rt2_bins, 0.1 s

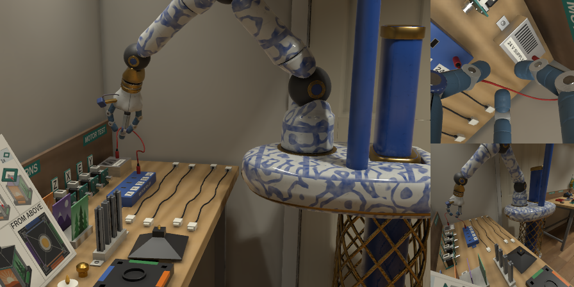R 611 -68 166, 31 -28 -91, 31 -87 38, 29, tips 0 -22 147, 19 11 147, -19 11 147. Base. Camera 66 1374 510, 17 -95 -25, -98 -18 0

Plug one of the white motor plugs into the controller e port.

0 121 141 129 147 131 125 203 128 128 128 128 128 128 128 128 128 128 128 128
